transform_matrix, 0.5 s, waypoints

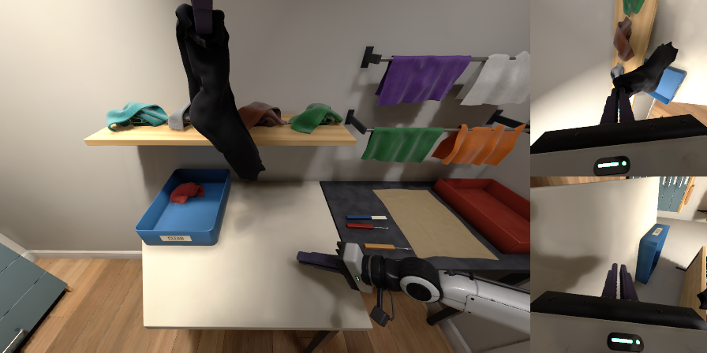R 419 -111 70, 43 73 -53, 19 50 85, 7. L 510 92 602, 72 25 -65, -61 -21 -76, 5. Base. Head 0 38. Camera 156 0 577, 79 0 -61, 0 -100 0
right matrix: -0.881 0.186 0.435 0.419 0.466 0.499 0.730 -0.111 -0.081 0.846 -0.527 0.070; gripper: 0.007
left matrix: 0.331 -0.609 0.721 0.510 -0.944 -0.214 0.252 0.092 0.001 -0.764 -0.645 0.602; gripper: 0.005
base: 0.000 0.000 0.000
head: -0.002 0.659

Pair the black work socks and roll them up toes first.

right matrix: -0.446 -0.702 0.555 0.457 -0.172 0.676 0.716 -0.092 -0.878 0.224 -0.423 0.090; gripper: 0.009
left matrix: 0.334 -0.605 0.723 0.510 -0.943 -0.218 0.253 0.092 0.004 -0.766 -0.643 0.601; gripper: 0.002
head: -0.011 0.659
